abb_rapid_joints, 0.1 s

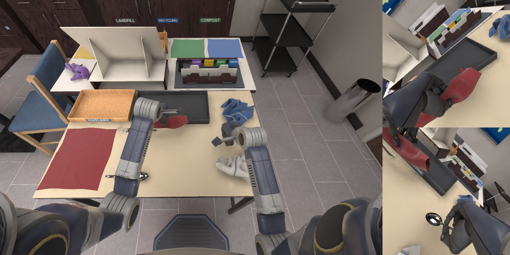R joints 40 3 -46 102 4 -67 -4, 467 -151 63, 0 0 -100, 98 18 0, 0, tips 18 38 107, 19 51 108, 7 45 64, -10 42 57, -22 41 52. L joints -7 20 -7 91 -6 -78 14, 535 118 102, -5 0 -100, -100 -1 5, 3, tips 16 -39 123, 21 -57 125, 4 -55 124, -13 -53 122, -27 -55 110. Torso joints 708. Base. Head 0 56. Camera 104 0 707, 56 0 -83, 0 -100 0
T_ROB_R: MoveAbsJ [39.7,2.8,-46.3,102.4,4.1,-67.1,-3.6], vmax, fine, tool0;
T_ROB_R: g_MoveTo 0.0;
T_ROB_R: Set_thumb [17.6,38.2,106.8];
T_ROB_R: Set_index [19.1,51.5,108.2];
T_ROB_R: Set_middle [6.6,44.6,64.4];
T_ROB_R: Set_ring [-10.5,42.5,57.0];
T_ROB_R: Set_little [-22.0,40.9,51.8];
T_ROB_L: MoveAbsJ [-7.1,20.4,-6.8,90.8,-5.8,-77.9,14.2], vmax, fine, tool0;
T_ROB_L: g_MoveTo 2.8;
T_ROB_L: Set_thumb [16.4,-38.7,122.9];
T_ROB_L: Set_index [21.4,-57.4,125.0];
T_ROB_L: Set_middle [3.6,-55.5,124.3];
T_ROB_L: Set_ring [-12.6,-52.6,122.3];
T_ROB_L: Set_little [-27.5,-54.9,109.8];
Set_torso [707.7];
Set_base [0.0,0.0,0.0];
Set_head [0.0,56.1];

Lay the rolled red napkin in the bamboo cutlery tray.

T_ROB_R: MoveAbsJ [39.6,2.9,-46.4,102.3,4.0,-67.1,-3.4], vmax, fine, tool0;
T_ROB_R: Set_thumb [18.7,42.8,104.4];
T_ROB_R: Set_index [19.6,49.3,107.1];
T_ROB_R: Set_middle [6.6,44.7,64.3];
T_ROB_R: Set_ring [-10.7,42.7,56.9];
T_ROB_R: Set_little [-21.7,40.8,51.7];
T_ROB_L: MoveAbsJ [-7.0,20.4,-6.8,90.8,-5.7,-77.9,14.2], vmax, fine, tool0;
T_ROB_L: g_MoveTo 0.0;
T_ROB_L: Set_thumb [16.4,-51.1,118.2];
T_ROB_L: Set_index [20.7,-48.5,121.8];
T_ROB_L: Set_middle [3.8,-52.9,123.2];
T_ROB_L: Set_ring [-12.4,-52.0,121.7];
T_ROB_L: Set_little [-27.1,-54.3,109.7];
Set_base [0.5,2.1,0.0];
